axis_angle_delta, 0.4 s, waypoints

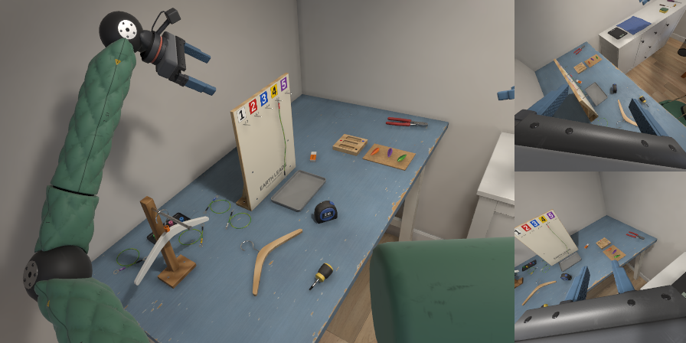R 553 -603 442, 87 12 -47, 12 -99 -4, 40. L 841 56 566, 5 -77 -63, -93 20 -31, 110. Base. Camera -14 202 891, 78 -21 -60, -35 -93 -13

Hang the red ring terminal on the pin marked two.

right position: 11.4 10.2 -3.8; rotation: 0.11 -0.65 0.76 11.5
left position: 0.0 0.0 0.0
base: 0.0 0.0 0.0
